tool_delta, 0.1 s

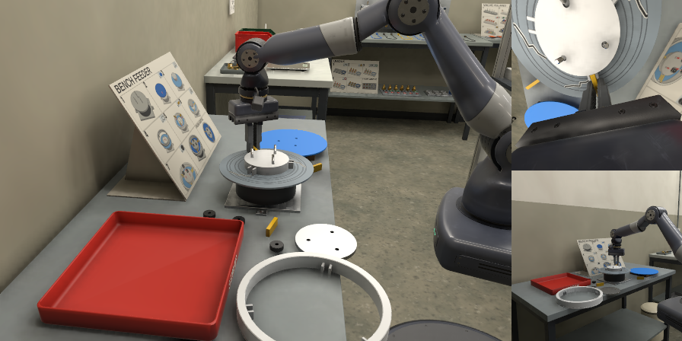R -1 391 967, 1 100 0, -92 1 -40, 7. Camera 479, 1 42 91, 100 -1 0

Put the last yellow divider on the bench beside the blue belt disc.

R499500499500500500493
